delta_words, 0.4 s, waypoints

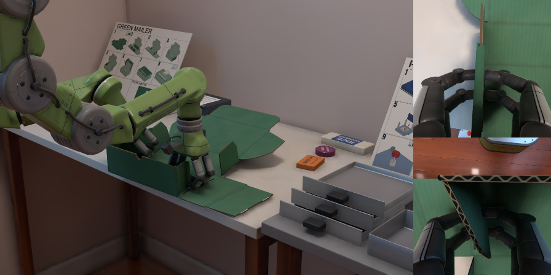R -43 589 1333, 0 100 0, -78 0 63, 0, tips 17 -7 129, 18 5 129, -18 5 129, -18 -5 129. L -175 571 1526, 32 84 44, 77 4 -63, 4, tips 18 8 128, 18 -12 129, -18 -12 129, -18 9 128. Base. Camera 1373, 0 33 95, 100 1 0

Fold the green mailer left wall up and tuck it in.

R left 1 up 1 tipaway 0 open 1t501517487i501474477m500473478r500526478 L left 1 down 15 tipaway 0 close 4t500497498i500510494m500510494r500495498 B500500500
